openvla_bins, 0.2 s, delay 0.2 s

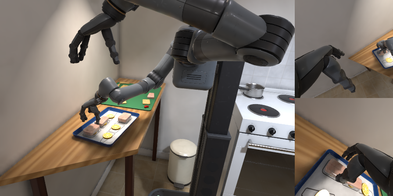R -290 113 1027, -3 92 39, -93 -17 33, 62, tips 16 7 124, 27 86 125, 6 86 125, -13 40 66. L -152 -119 606, -4 92 39, 99 9 -12, 96, tips 17 13 122, 29 -106 123, 6 -107 125, -18 -107 121. Base. Camera 603, 5 -92 -40

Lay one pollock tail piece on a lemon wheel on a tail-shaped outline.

134 113 160 128 127 128 100 128 133 128 128 123 128 128 124 128 128 128 128 128 128 128 128 128 128 255 128 128 128 128 128 128 128 128 128 128 128 128 128 128 128
